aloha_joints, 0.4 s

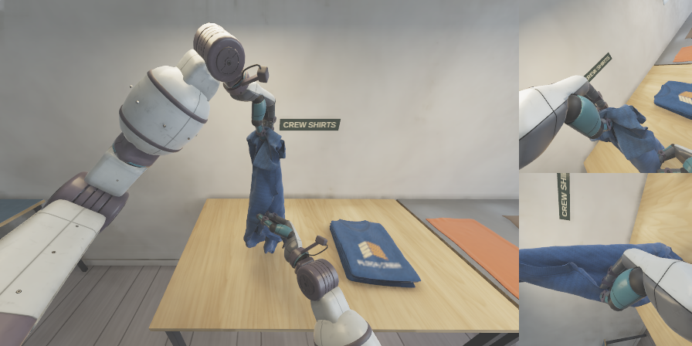R joints 8 12 -15 126 28 -33 107, 606 -8 336, 42 86 29, 87 -29 -40, 0, tips 21 51 151, 30 68 154, 6 67 152. L joints 88 25 -44 107 59 -96 33, 671 -13 619, 15 -8 -98, -85 50 -17, 3, tips 23 -49 151, 30 -73 154, 6 -73 153. Torso joints 561. Base. Head 0 28. Camera 129 0 770, 88 0 -47, 0 -100 0
[1.539, 0.440, -0.767, 1.865, 1.031, -1.675, 0.583, 0.03, 0.023, -0.049, 0.151, 0.030, -0.073, 0.154, 0.006, -0.073, 0.153, 0.133, 0.202, -0.266, 2.197, 0.488, -0.577, 1.863, 0.00, 0.021, 0.051, 0.151, 0.030, 0.068, 0.154, 0.006, 0.067, 0.152, 0.561, 0.000, 0.000, 0.000, 0.000, 0.490]

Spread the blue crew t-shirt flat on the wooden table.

[1.540, 0.440, -0.766, 1.864, 1.033, -1.675, 0.582, 0.00, 0.024, -0.069, 0.143, 0.030, -0.059, 0.149, 0.007, -0.068, 0.151, 0.140, 0.224, -0.269, 2.197, 0.500, -0.574, 1.856, 0.00, 0.024, 0.071, 0.143, 0.029, 0.051, 0.147, 0.007, 0.064, 0.151, 0.561, 0.000, 0.000, 0.000, 0.000, 0.489]
